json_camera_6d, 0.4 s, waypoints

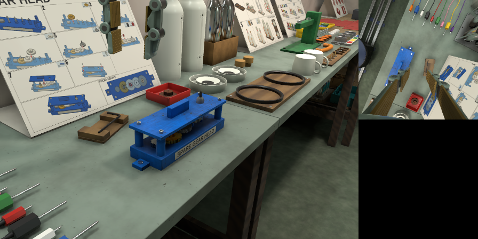R -87 -143 604, -6 90 43, -94 -19 27, 60. Base. Camera 331, 4 -91 -42
{"arm": {"position": [-0.087, -0.143, 0.604], "rotation": [-0.322, 0.387, -0.864, -0.945, -0.192, 0.266], "gripper": 0.060}, "base": [0.000, 0.000, 0.000]}

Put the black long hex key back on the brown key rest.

{"arm": {"position": [-0.085, -0.145, 0.601], "rotation": [-0.322, 0.387, -0.864, -0.946, -0.174, 0.274], "gripper": 0.060}, "base": [0.000, 0.000, 0.000]}
